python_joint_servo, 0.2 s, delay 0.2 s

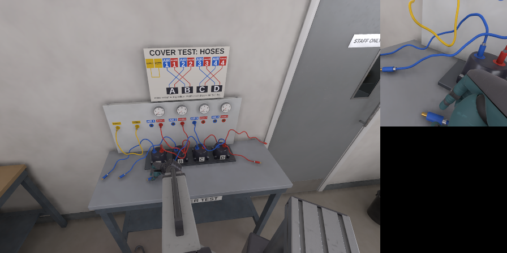R joints 55 72 15 45 -42 -26, 476 -395 879, 37 32 -87, 69 -72 3, 8, tips 15 28 122, 15 67 123, 6 36 87, -9 31 78, -19 33 71. Torso joints 699. Base. Head -64 35. Camera -9 91 1696, 35 -74 -58, -90 -43 0
arm.servo_j([0.965, 1.252, 0.015, 0.787, -0.738, -0.447])
arm.gripper.move(0.008)
arm.move_thumb(0.015, 0.028, 0.122)
arm.move_index(0.015, 0.067, 0.123)
arm.move_middle(0.006, 0.036, 0.087)
arm.move_ring(-0.009, 0.031, 0.078)
arm.move_little(-0.019, 0.033, 0.071)
torso.move(0.699)
base.move(0.000, 0.000, 0.000)
head.move(-1.123, 0.615)

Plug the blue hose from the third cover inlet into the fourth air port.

arm.servo_j([0.952, 1.226, 0.018, 0.791, -0.702, -0.454])
arm.move_index(0.016, 0.066, 0.123)
arm.move_ring(-0.009, 0.031, 0.077)
arm.move_little(-0.017, 0.033, 0.071)
